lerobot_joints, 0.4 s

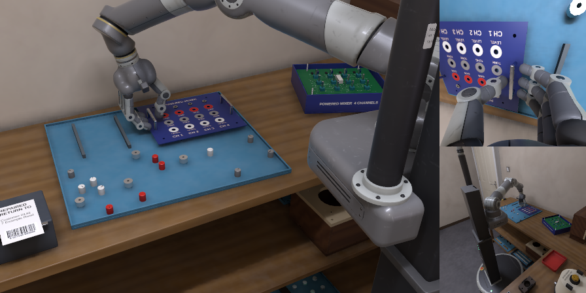R joints -35 71 4 47 -42 85 -75, 661 374 848, 2 -26 -96, -7 96 -26, 22, tips 0 -23 176, 30 21 178, 0 22 178, -30 21 178. Torso joints 787. Base. Camera -567 599 1549, 79 -28 -55, -33 -94 0
{"j1.pos": -35.3, "j2.pos": 70.8, "j3.pos": 3.9, "j4.pos": 46.9, "j5.pos": -41.9, "j6.pos": 85.0, "j7.pos": -75.0, "grip.pos": 14, "thumb_x.pos": 0.0, "thumb_y.pos": -23.4, "thumb_z.pos": 175.9, "index_x.pos": 30.3, "index_y.pos": 21.4, "index_z.pos": 177.9, "middle_x.pos": 0.0, "middle_y.pos": 21.5, "middle_z.pos": 177.9, "ring_x.pos": -30.3, "ring_y.pos": 21.2, "ring_z.pos": 177.8, "t1.pos": 786.9, "forward.pos": 0.0, "left.pos": 0.0, "turn_left.pos": 0.0}

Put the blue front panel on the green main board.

{"j1.pos": -35.3, "j2.pos": 71.0, "j3.pos": 3.9, "j4.pos": 46.9, "j5.pos": -41.9, "j6.pos": 84.8, "j7.pos": -74.9, "grip.pos": 8, "thumb_x.pos": 0.0, "thumb_y.pos": -18.4, "thumb_z.pos": 175.9, "index_x.pos": 30.3, "index_y.pos": 17.1, "index_z.pos": 177.6, "middle_x.pos": 0.0, "middle_y.pos": 16.6, "middle_z.pos": 178.0, "ring_x.pos": -30.3, "ring_y.pos": 16.9, "ring_z.pos": 177.6, "t1.pos": 786.8, "forward.pos": 0.0, "left.pos": 0.0, "turn_left.pos": 0.0}
